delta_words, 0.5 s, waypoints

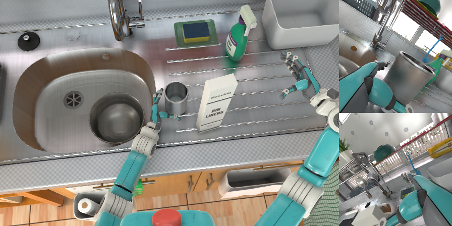R 245 608 347, -98 7 18, 18 0 98, 63, tips 10 -25 70, 14 87 70, 2 88 71, -8 88 69, -21 83 54. L 10 881 400, 87 7 49, 49 0 -87, 63, tips 10 25 70, 13 -87 72, 3 -88 71, -8 -88 68, -21 -83 54. Camera 1676, 0 92 38, 100 0 0

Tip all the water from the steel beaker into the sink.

R right 0 tipaway 0 close 1t500499501i500500500m500499500r500500500l500500500 L right 16 down 1 away 10 tipaway 0t500500500i501499497m500500499r500500501l500500500
